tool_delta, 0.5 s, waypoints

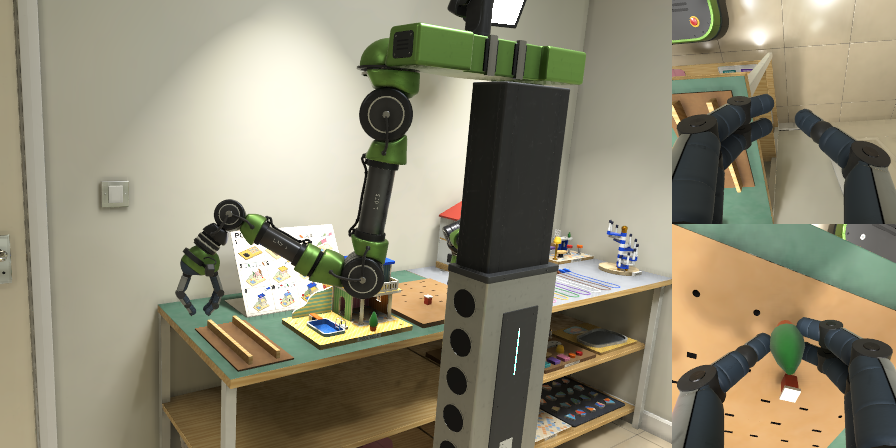R 462 594 1930, -1 100 -2, -53 -3 -85, 19, tips 0 -18 146, 12 19 147, -12 18 147. L -302 471 1295, 0 100 0, -91 0 -41, 18, tips 0 18 146, 12 -17 147, -12 -17 147. Base. Camera 680, 1 19 98, 100 -5 0

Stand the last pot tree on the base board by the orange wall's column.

R450640510499499516485t500511496i500489496m500493498 L500500500t500500500i500500500m500500500 B500500500
